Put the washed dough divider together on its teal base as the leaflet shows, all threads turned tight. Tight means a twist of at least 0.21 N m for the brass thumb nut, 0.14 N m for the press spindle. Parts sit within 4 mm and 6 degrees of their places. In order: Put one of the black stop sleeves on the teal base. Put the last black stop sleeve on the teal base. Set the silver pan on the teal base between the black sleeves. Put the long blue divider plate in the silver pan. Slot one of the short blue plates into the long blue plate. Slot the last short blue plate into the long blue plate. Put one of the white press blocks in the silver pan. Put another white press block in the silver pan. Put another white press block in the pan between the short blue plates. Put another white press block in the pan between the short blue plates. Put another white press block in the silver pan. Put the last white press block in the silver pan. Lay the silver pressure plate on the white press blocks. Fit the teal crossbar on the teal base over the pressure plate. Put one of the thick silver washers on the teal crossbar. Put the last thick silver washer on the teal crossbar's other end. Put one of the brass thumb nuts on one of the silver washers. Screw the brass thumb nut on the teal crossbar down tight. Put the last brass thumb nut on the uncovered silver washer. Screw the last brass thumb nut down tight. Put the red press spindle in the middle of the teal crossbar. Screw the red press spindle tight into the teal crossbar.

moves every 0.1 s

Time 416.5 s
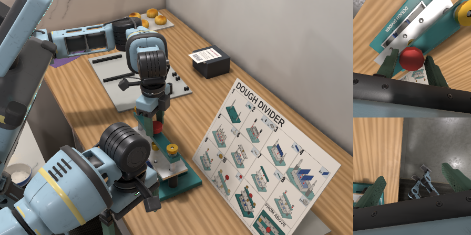C538 R476687395501600500435500424110e415653352 L481706497500600501538499593052e459666569

L500500500500448500500
L500500500500449500500
L500500500500449501500e500498500
L500500500500448501500
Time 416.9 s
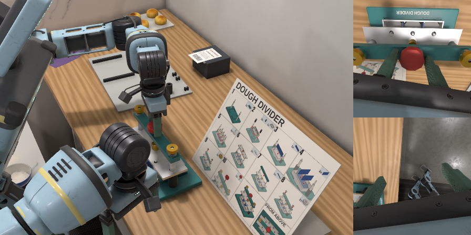C538 R476687395501600500435500424110e415653352 L481706497500600501463499593052e459664570

L500500500500448500500
L500500500500449500500e499495502
L500500500500448500500
L500500500500449500500
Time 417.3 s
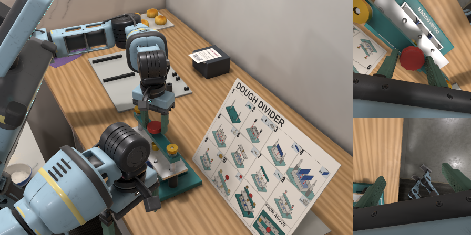C538 R476687395501600500435500424110e415653352 L481706497500600500408500540052e459663570

L499500500500449500500
L500500500500448500500e500496499
L500500500500448501500
L500500500500448501500
